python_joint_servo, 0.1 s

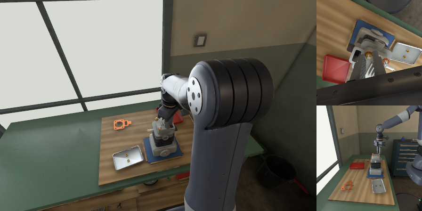R joints 4 23 91 0 66 -45, 468 -27 235, -1 0 -100, -66 75 1, 18. Torso joints 543. Base. Camera 23 133 757, 73 -18 -65, -24 -97 0
arm.servo_j([0.067, 0.406, 1.589, 0.001, 1.157, -0.789])
arm.gripper.move(0.018)
torso.move(0.543)
base.move(0.000, 0.000, 0.000)

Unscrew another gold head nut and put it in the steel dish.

arm.servo_j([0.070, 0.400, 1.577, 0.003, 1.175, -0.279])
